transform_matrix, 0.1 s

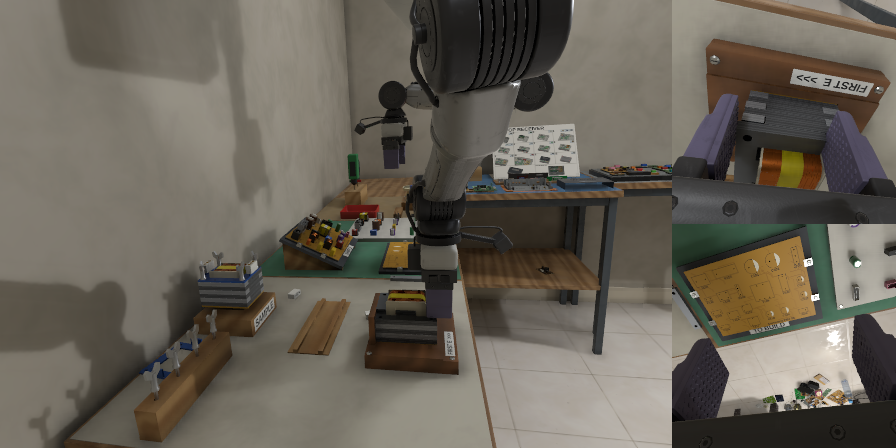R 143 -260 253, 0 0 -100, 1 -100 0, 94. L -8 219 78, 0 0 -100, -11 99 0, 64. Base. Camera -59 857 379, 32 -92 -25, -95 -31 -7
right matrix: 1.000 0.005 0.004 0.143 0.005 -1.000 0.002 -0.260 0.004 -0.002 -1.000 0.253; gripper: 0.094
left matrix: -0.994 -0.105 0.001 -0.008 -0.105 0.994 -0.001 0.219 -0.001 -0.002 -1.000 0.078; gripper: 0.064
base: 0.000 0.000 0.000

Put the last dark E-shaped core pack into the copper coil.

right matrix: 1.000 0.005 0.003 0.143 0.005 -1.000 0.001 -0.260 0.004 -0.001 -1.000 0.254
left matrix: -0.994 -0.109 0.008 -0.009 -0.109 0.994 0.001 0.222 -0.008 0.000 -1.000 0.078; gripper: 0.054
